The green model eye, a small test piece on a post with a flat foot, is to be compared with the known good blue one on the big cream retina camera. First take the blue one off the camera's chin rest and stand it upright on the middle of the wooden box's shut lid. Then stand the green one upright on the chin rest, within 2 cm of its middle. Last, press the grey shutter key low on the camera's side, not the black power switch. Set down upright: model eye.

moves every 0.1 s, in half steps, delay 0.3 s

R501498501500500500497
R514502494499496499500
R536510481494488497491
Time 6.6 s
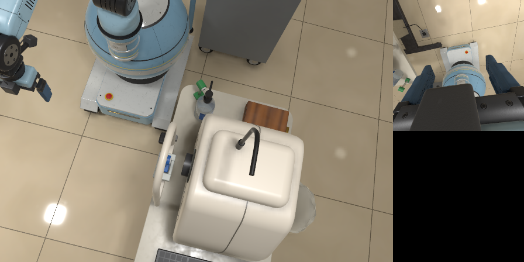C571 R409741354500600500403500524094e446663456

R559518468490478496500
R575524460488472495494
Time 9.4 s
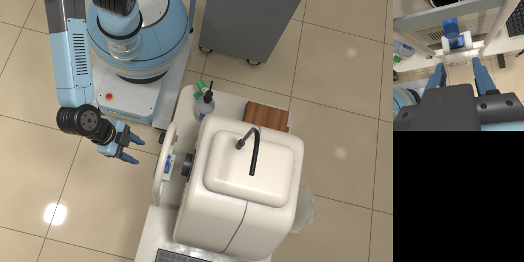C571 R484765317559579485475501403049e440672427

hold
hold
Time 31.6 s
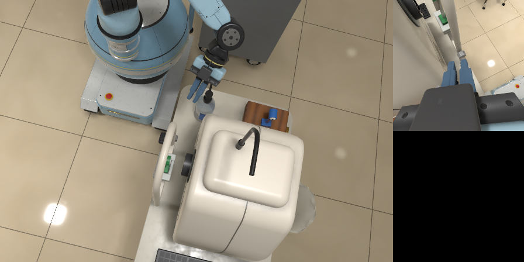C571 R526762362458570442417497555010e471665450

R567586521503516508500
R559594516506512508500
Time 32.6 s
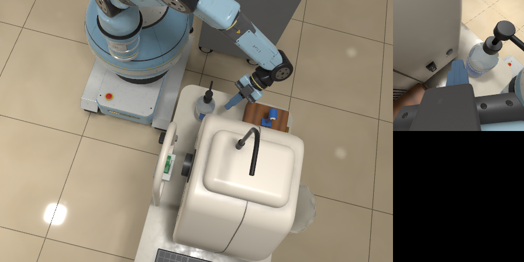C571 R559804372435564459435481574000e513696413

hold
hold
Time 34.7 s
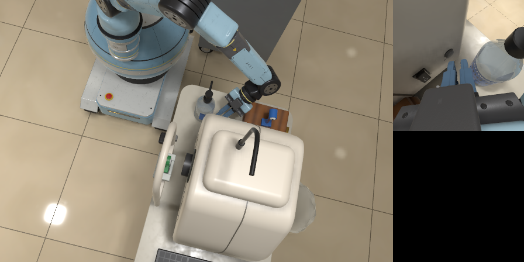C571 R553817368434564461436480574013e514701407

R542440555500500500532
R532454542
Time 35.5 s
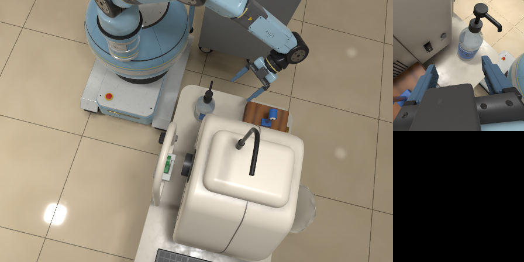C571 R570796386435565460436480574080e517694419

hold
hold
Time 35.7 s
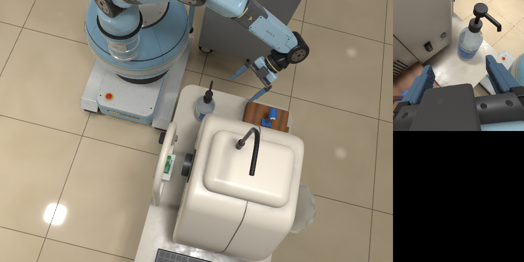C571 R570795386435565460436480574094e517694419

hold
hold
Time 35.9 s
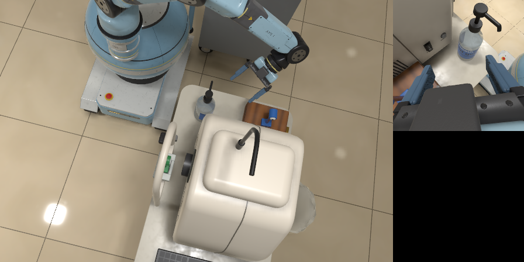C571 R570795386435564460436480574094e517694419

hold
hold
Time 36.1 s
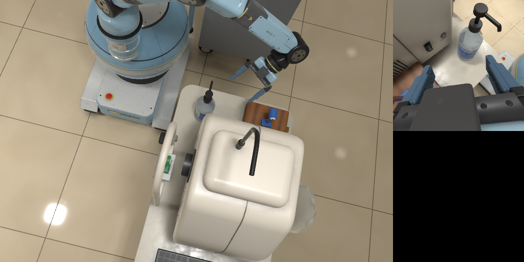C571 R570795386435564460436480574094e517694419

hold
hold
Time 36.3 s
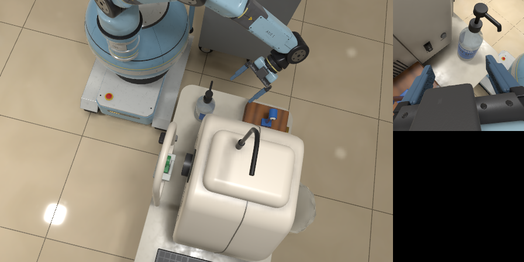C571 R570795386435564460436480574094e517694419

hold
hold
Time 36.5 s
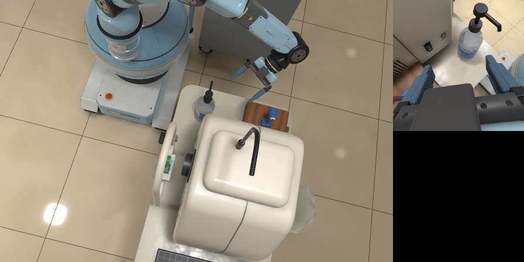C571 R570795386435564460436480574094e517694419

hold
hold
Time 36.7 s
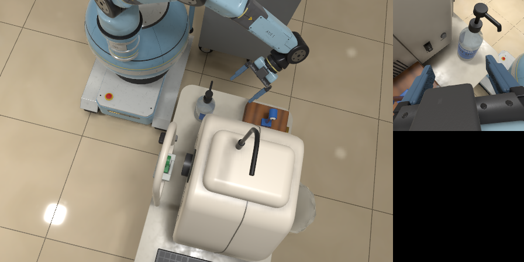C571 R570795386435564460436480574094e517694419

done
